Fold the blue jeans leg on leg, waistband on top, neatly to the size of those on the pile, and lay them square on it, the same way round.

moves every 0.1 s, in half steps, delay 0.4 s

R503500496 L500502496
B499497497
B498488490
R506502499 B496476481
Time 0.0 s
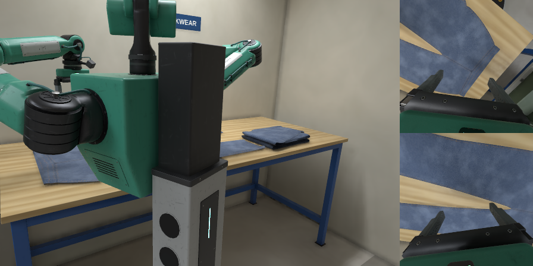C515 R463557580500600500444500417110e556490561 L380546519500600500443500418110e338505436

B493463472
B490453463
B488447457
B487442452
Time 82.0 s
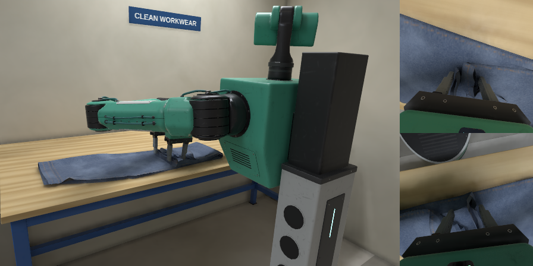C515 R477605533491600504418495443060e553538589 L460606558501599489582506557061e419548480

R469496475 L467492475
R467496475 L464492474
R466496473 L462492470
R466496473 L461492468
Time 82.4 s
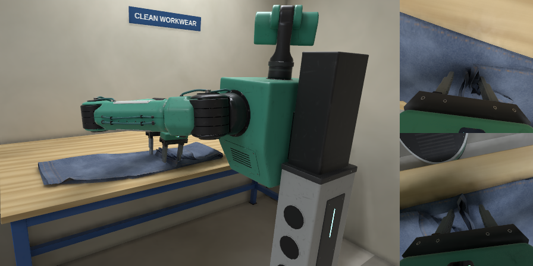C515 R472605529491600504418495443060e549538586 L455606554501599489582506557061e417548476

R477494482 L462490470
R491492491 L464486474
R501488497 L466480477
R503484501 L468476478
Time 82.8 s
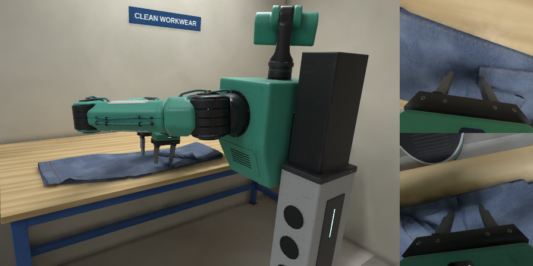C515 R464605524491600504418495443060e542539580 L447605548501599489582506557061e413546468

R504478503 L470470482
R505474502 L471466483500500500500
R505474502 L475466486
R505474502 L480466488
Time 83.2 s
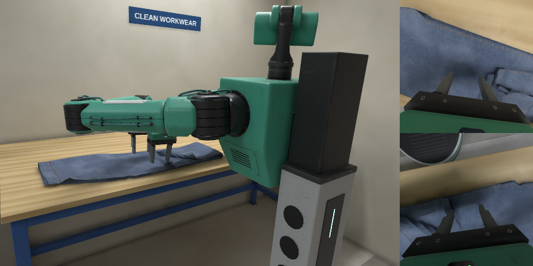C515 R462603522491600504418495443060e539539577 L438602543501599489582506557061e411545460

R507474501 L484468490
R507476501 L486470494
R506480503 L488472495
R506482503 L491476496
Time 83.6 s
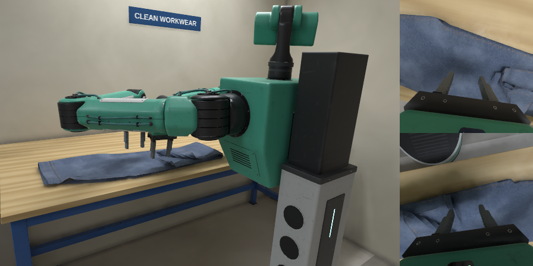C515 R462598523491600504418495443060e540537578 L432595540501599490582505557061e410542455

R505484502 L494482497
R505486502e500490500 L496484497
R505490502e500492500 L496486497
R504492500e500496500 L499488498
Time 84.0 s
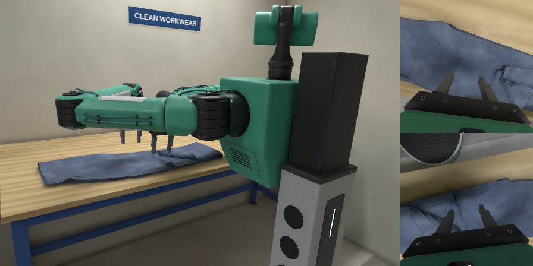C515 R463593523491600504418495443060e540534578 L428589538501599490582505557061e409539453

hold
R503496501 L502496499
hold
hold
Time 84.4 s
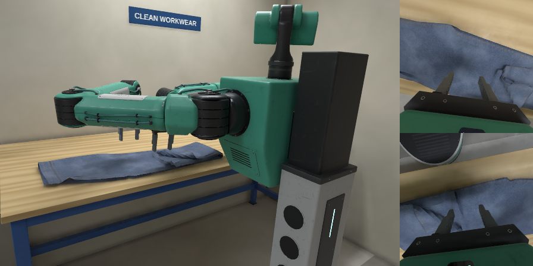C515 R464591524491600504418495443060e541532579 L427586538501599490582505557061e409538452

R506498503501498502480
R508498507500496500500
R511498512500494500500
R513498516500492500500
R518498522499488498500
